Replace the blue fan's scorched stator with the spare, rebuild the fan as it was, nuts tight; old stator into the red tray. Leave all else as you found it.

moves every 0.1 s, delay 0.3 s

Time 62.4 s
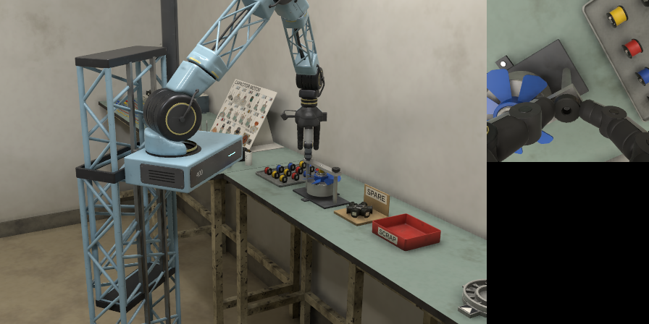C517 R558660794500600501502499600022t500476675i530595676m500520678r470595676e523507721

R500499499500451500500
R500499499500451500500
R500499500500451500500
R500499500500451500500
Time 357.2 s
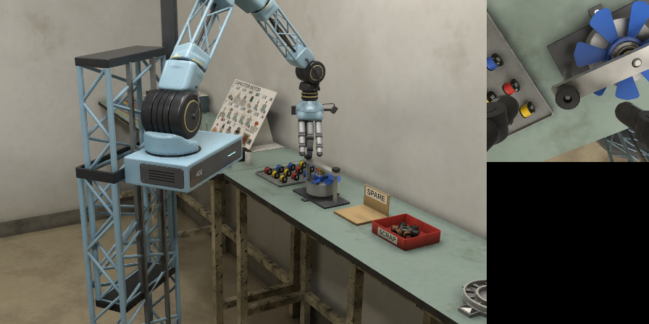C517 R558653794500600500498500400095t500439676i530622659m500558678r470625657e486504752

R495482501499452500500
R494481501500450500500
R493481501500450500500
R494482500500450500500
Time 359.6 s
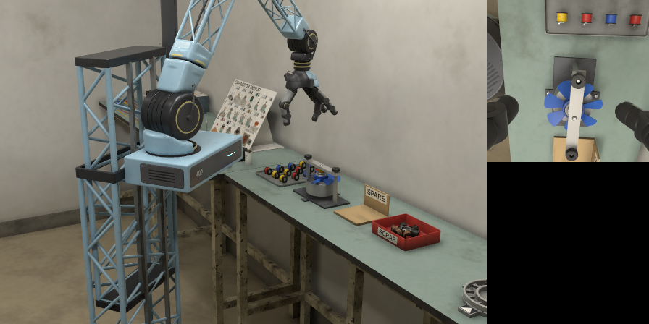C517 R551628795500600500589500546095t500439676i530622659m500558678r470625657e490489725

done
